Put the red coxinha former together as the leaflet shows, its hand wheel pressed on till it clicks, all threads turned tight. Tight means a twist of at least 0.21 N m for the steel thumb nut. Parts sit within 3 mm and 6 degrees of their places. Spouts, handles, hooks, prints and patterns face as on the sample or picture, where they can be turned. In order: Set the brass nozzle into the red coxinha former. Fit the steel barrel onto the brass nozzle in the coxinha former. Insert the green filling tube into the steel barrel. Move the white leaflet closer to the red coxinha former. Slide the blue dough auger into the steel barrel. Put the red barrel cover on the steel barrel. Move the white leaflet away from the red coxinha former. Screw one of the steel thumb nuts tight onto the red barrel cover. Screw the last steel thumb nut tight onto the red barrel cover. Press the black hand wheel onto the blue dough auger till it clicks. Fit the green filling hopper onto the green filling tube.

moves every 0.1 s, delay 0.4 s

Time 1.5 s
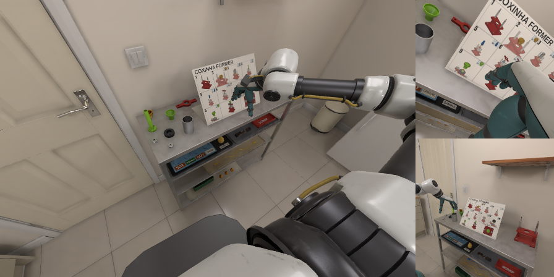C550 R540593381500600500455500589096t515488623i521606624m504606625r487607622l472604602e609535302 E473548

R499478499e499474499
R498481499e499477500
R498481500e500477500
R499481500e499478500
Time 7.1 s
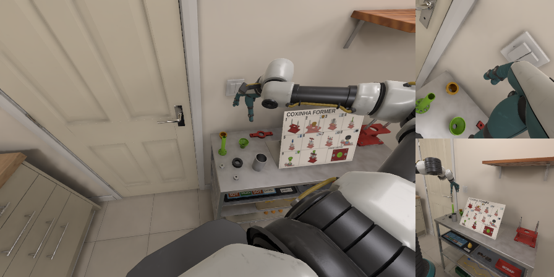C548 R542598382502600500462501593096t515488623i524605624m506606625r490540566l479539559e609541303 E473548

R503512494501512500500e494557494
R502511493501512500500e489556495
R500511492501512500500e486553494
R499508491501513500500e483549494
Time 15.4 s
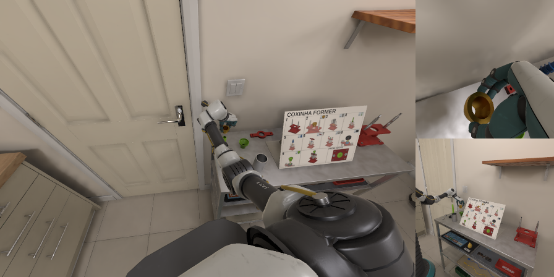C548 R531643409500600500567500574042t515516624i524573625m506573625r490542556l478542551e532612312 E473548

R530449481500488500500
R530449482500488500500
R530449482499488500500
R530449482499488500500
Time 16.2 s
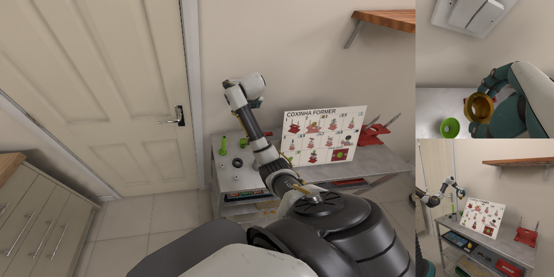C548 R553606396500600500541500591042t515516624i524573625m506573625r490542556l478542551e569605313 E473548

R505486495
R500493498500499500500
hold
hold
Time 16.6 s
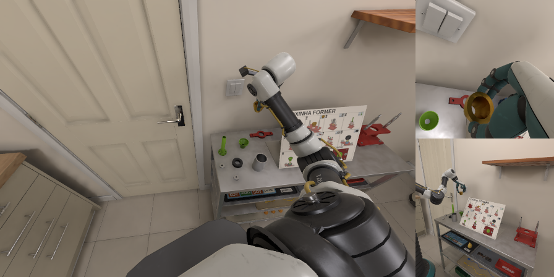C548 R562592391500600501529499596042t516516624i524573625m506573625r490543556l478542551e594586310 E473548

hold
hold
hold
hold
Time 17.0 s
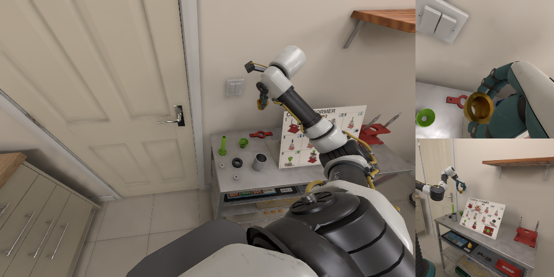C548 R563590390500600500527500596042t516516624i524573625m506573625r490543556l478542551e596583309 E473548

R498498500
hold
hold
hold
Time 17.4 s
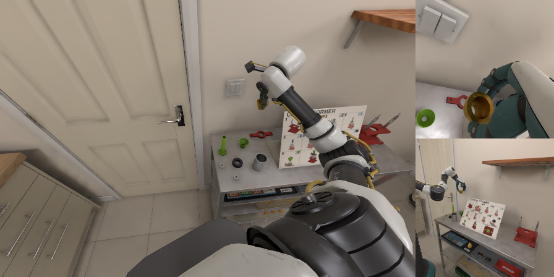C548 R563590390500600500527500596042t516516624i524573625m506573625r490543556l478542551e596583309 E473548

hold
B500499500
B499496499
B497493499
B496490498
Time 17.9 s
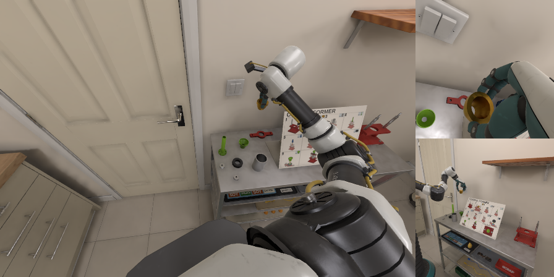C548 R563590390500600500527500596042t516516624i524573625m506573625r490543556l478542551e596584309 E473548

Rt501521496i498489498m500491498 B495487497
B494484496
B493481496
B493479496
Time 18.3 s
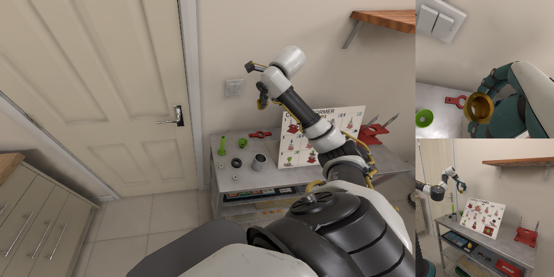C548 R564590390500600500527500596042t516516624i524573625m506573625r490543556l478542551e597584309 E473548

B492477496
B490474495
B489471494
B489469493
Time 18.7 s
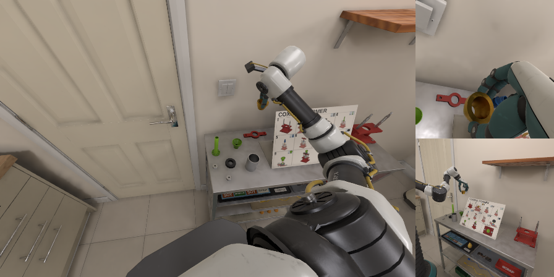C548 R563590390500600500527500596042t516516624i524573625m506573625r490543556l478542551e596584309 E473548

B488467493
B487465493
B486463493
B486462492
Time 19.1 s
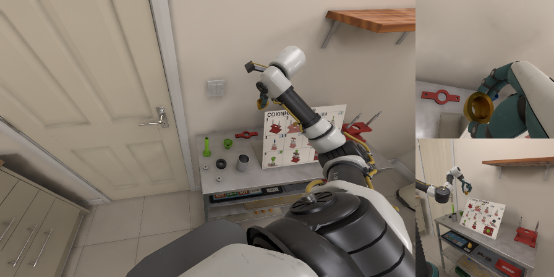C548 R563590390500600500527500596042t516516624i524573625m506573625r490543556l478542551e596584309 E473548

B486461492
B485459492
B484458492
Rt500521496 B484457491
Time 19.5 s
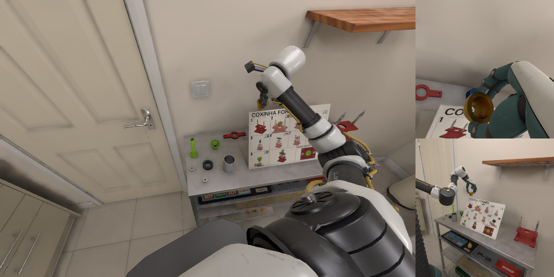C548 R563590390500600500527500596042t516516624i524573625m506573625r490543556l478542551e596584309 E473548

B484456491
B484456491
B484456491
B484456491
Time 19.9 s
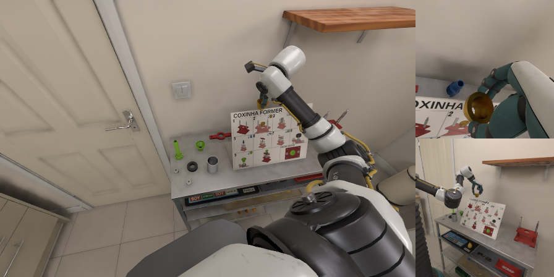C548 R563590390500600500527500596042t515516624i524573625m506573625r490543556l478542551e596584309 E473548

B483456491
B483456491
B484456491
B485457491
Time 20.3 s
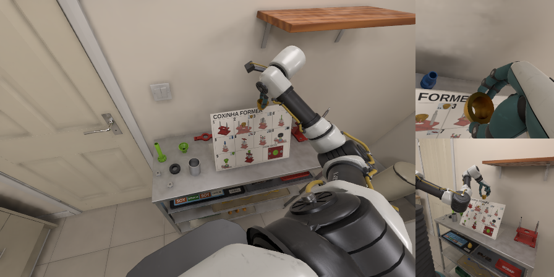C548 R563590390500600500527500596042t514516624i524573625m506573625r490543556l478542551e596584309 E473548

B485458491
B485460492
Rt503521496m500490497 B485461492
B485461492
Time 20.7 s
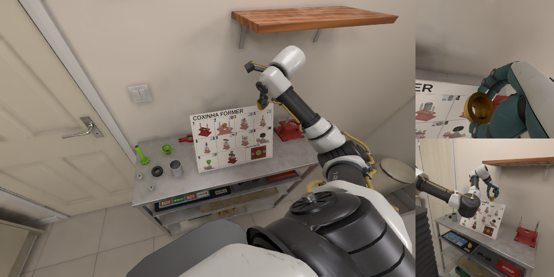C548 R563590390500600501527500596042t514516624i524573625m506573625r490543556l478542551e596584309 E473548

B486463492
B487465493
B488467493
B489469494
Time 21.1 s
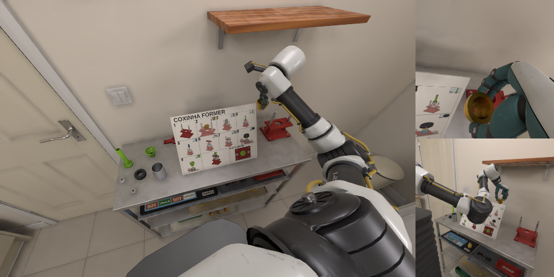C548 R563590390500600500527500596042t515516624i524573625m506573625r490543556l478542551e596584309 E473548

B490471494
B491474495
B491477495
B492479496
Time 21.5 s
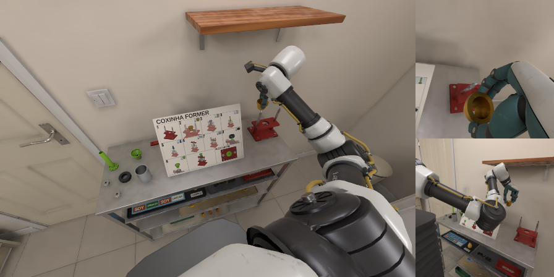C548 R563590390500600500527500596042t515516624i524573625m506573625r490543556l478542551e595584309 E473548

B493481496
B494484497
B495487497
B497490498
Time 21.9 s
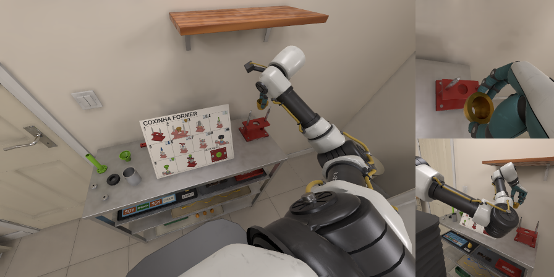C548 R563590390500600500527500596042t515516624i524573625m506573625r490543556l478542551e595584309 E473548

B498493498
B499496499
hold
hold
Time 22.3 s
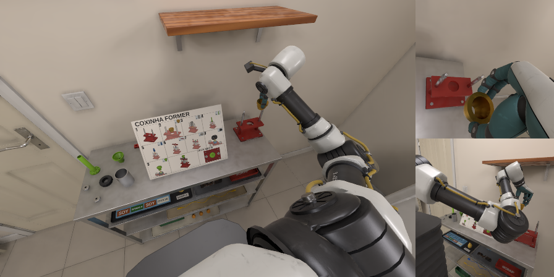C548 R563590390500600501527500596042t515516624i524573625m506573625r490543556l478542551e595584309 E473548

hold
hold
hold
R500504506500497500500
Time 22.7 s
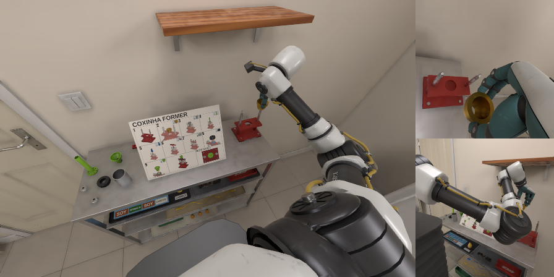C548 R563590390500600500527500596042t515516624i524573625m506573625r490543556l478542551e596584309 E473548

R500511514500493500500
R500521525500488500500
R500528534500484500500
R501533539500482500500
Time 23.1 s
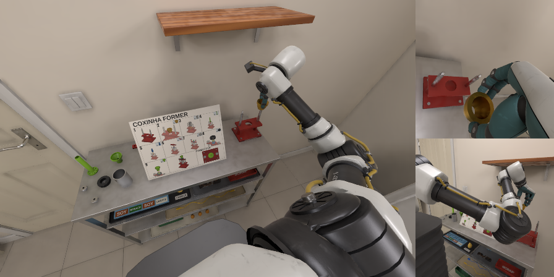C548 R563590391500600500526500596042t515516624i524573625m506573625r490543556l478542551e596584309 E473548

R502534540501481500500
R503534539501481500500
R502533537501482500500
R502530531501483500500
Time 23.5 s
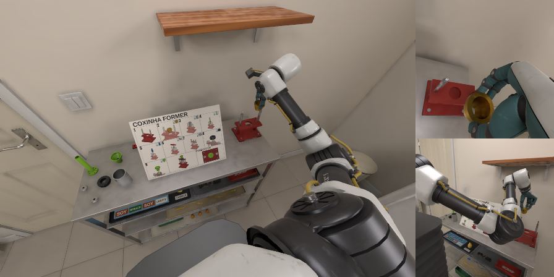C548 R564601403500600499507501600042t515516624i524573625m506573625r490543556l478542551e587591312 E473548

R501529524501485500500
R501526515502488500500
R500523508501491500500
R501518503501495499500
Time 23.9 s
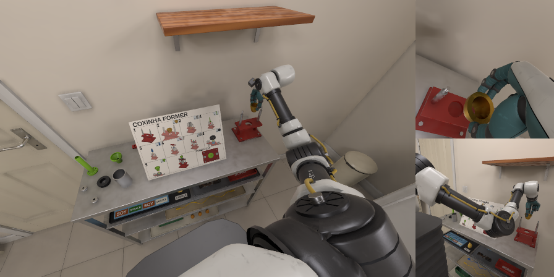C548 R565615417499600499483501599042t515516624i524573625m506573625r490543556l478542551e576594319 E473548

R500515500
R499509498
R499502498
hold
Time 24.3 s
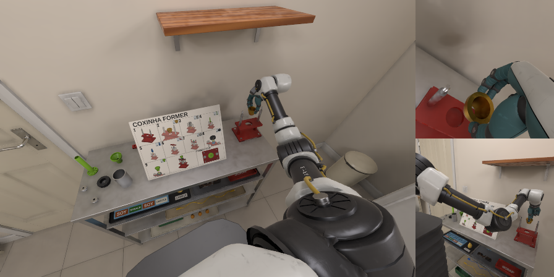C548 R566625422500600500470500595042t515516624i524573625m506573625r490543556l478542551e571594321 E473548

hold
hold
hold
R500497497
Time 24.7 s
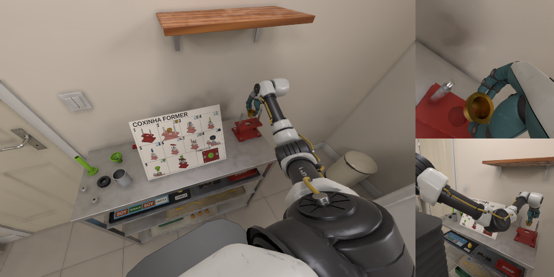C548 R566628422500600500470500595042t515516624i524573625m506573625r490543556l478542551e571595321 E473548

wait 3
R499506498
R499515499
R499524498
R499526499
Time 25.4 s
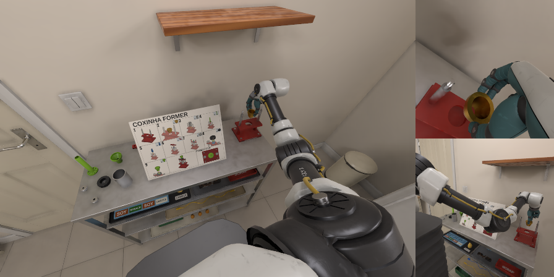C548 R566628422500600500470500595042t515516624i524573625m506573625r490543556l478542551e571595321 E473548

R499526498
R500524498
R500517498
R499512498
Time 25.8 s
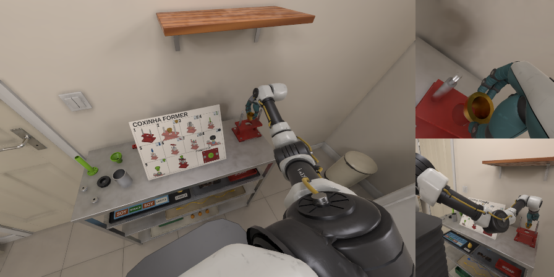C548 R566636422500600500470500595042t515516624i524573625m506573625r490543556l478542551e569597320 E473548

R499508498
R499506498
R500503498
hold
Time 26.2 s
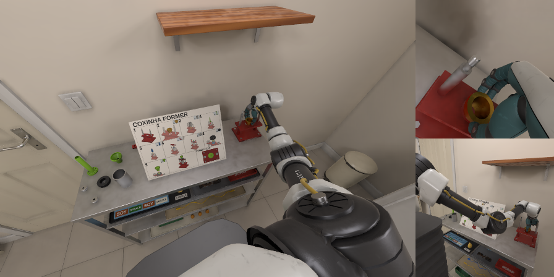C548 R566645422500600500470500595042t515516624i524573625m506573625r490543556l478542551e567599319 E473548

hold
Rt501516498i499492499m500492498
Rt500505499i500497499m500497499
Rt500499500i500501500m500501500
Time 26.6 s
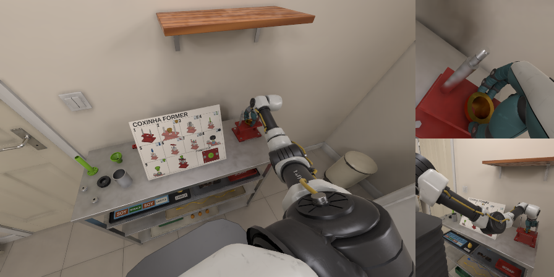C548 R566647422500600500470500595042t515516624i524573625m506573625r490543556l478542551e567599320 E473548

R500496498t500497500i500503500m500503500
R499487498t500496500i500505500m500505500
R499475498t500484500i500518500m500518500r500498504l501498504
R499460499i500519500m500519500r500499503l500499503
R499451498t500489500r500498507l501498506
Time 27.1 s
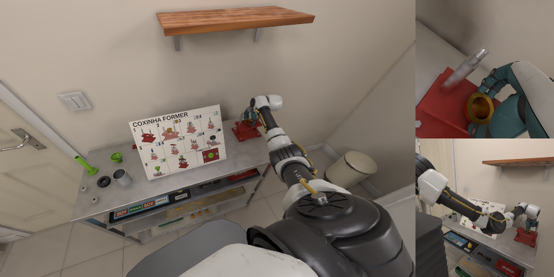C548 R566647422500600500470500595046t515514624i524575625m506574625r490543556l478542551e567599320 E473548

R497451495r500500504l500499503
R494457490r500500504l500500503
R487463481r500500502l500500502
R480465472t500501500r500500502
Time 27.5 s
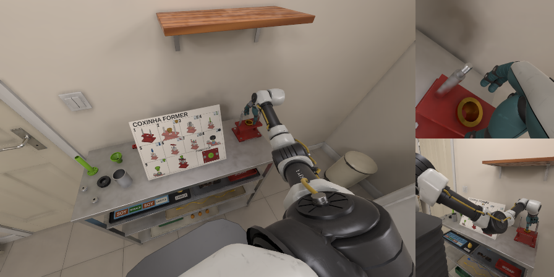C548 R566634422500600500470500595080t515499624i524594626m506593625r490541560l478540554e570597320 E473548

R473467464r500500502
R470465460500500501500l501500501
R469465459r500499501
R469466459r500499501
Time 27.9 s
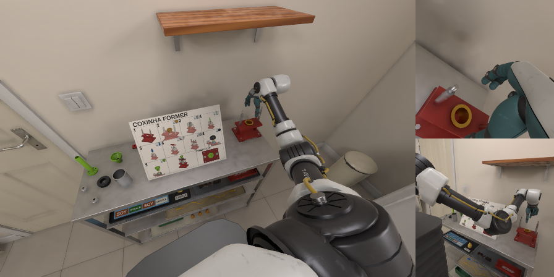C548 R562620416500600501470500595082t515498624i524595625m506595625r490541564l478540558e576596317 E473548

R471469462
R475472467
R480477474499500500500
R485483481
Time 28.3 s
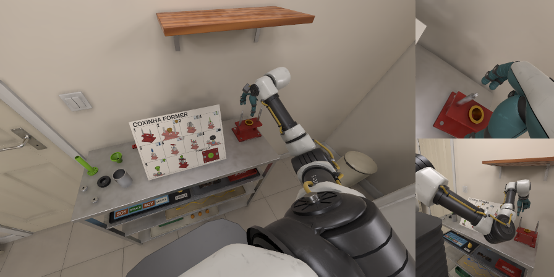C548 R550607402500600501470499595081t515499625i524595625m506595625r490541566l479540559e584596312 E473548

R491490489
hold
R498498499
hold
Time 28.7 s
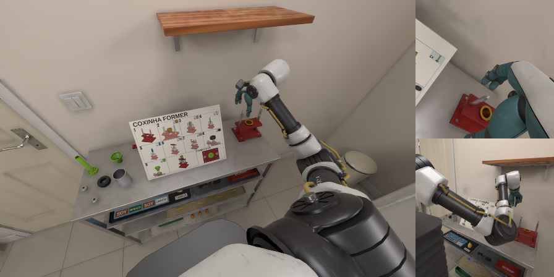C548 R542598391500600501471499596081t515499625i524595625m506595625r490540566l479540559e585595311 E473548

hold
B499500502
B497502510
B494503521
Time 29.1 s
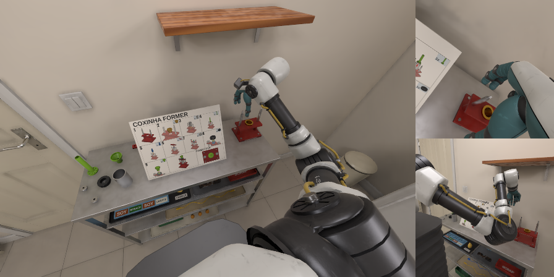C548 R541597390500600500470500596081t515499625i524595625m506595625r490540566l479540559e585595311 E473548

B490505532
B487506542
B483508552
B481509560
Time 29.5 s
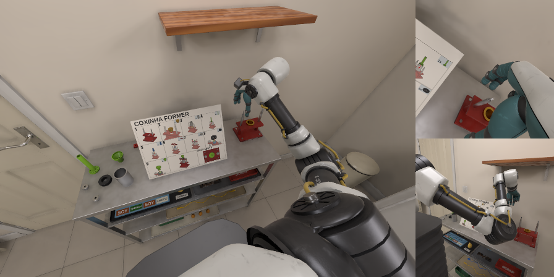C548 R541598390500600500470500596081t515499625i524595625m506595625r490540566l479540559e585595311 E473548

B479510567
B477511574
B475512579
B474512582
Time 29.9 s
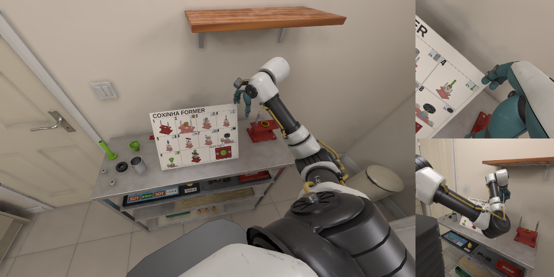C548 R541597390500600500470500596081t515499625i524595625m506595625r490540566l479540559e585595311 E473548

B473512584
B474511583
B474511582
B475511579
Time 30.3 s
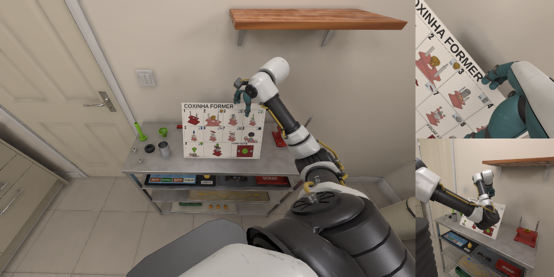C548 R541598390500600500470500596081t515499625i524595625m506595625r490540566l479540559e585595311 E473548

B477511574
B479510569
B481509562
B483508553
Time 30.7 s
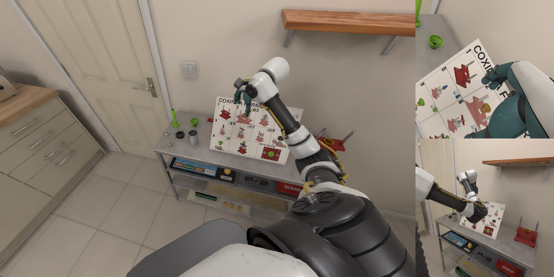C548 R542598390500600500470500596081t515499625i524595625m506595625r490540566l479540559e585595312 E473548

B486507543
B489505533
B493503522
B497502512
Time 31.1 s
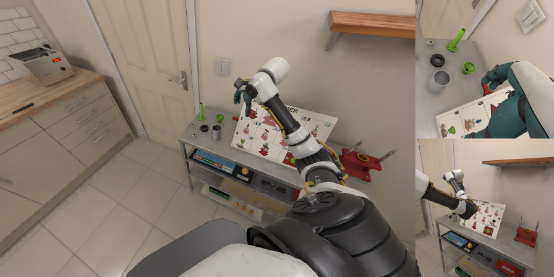C548 R542597390500600500470500596081t515499625i524595625m506595625r490540566l479540559e585595312 E473548

hold
hold
hold
hold
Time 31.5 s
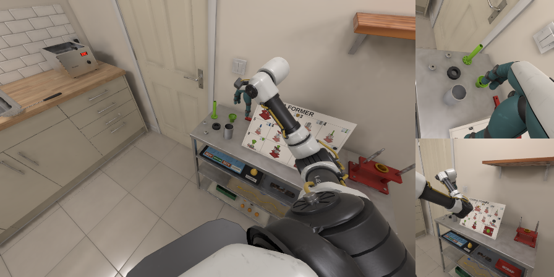C548 R542597390500600500470500596081t515499625i524595625m506595625r490540566l479540559e585595312 E473548

hold
R498505505
R496514513
R494526522
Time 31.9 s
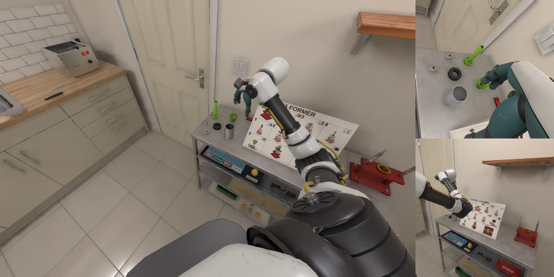C548 R541598390500600500470500596081t515499625i524595625m506595625r490540566l479540559e585595311 E473548

R493533528
R492538531
R492540532
R493538529
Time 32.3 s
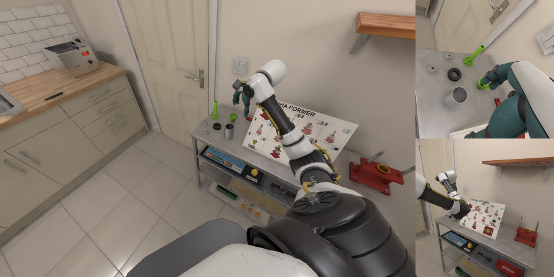C548 R540603395499600500470500595081t515499625i524595625m506595625r490540566l479540559e578600313 E473548

R494537526501501499500
R495537521
R496538517
R498538512
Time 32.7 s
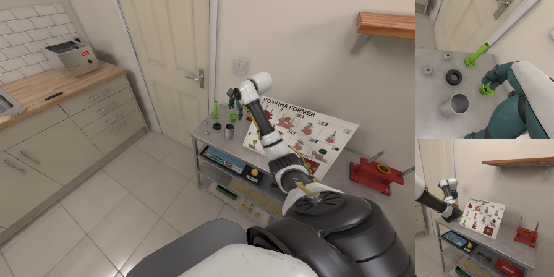C548 R538618407499600499470500595081t515499625i524595625m506595625r490540566l479540559e564606315 E473548

R499536507
R499529503
R499521500
R500511499
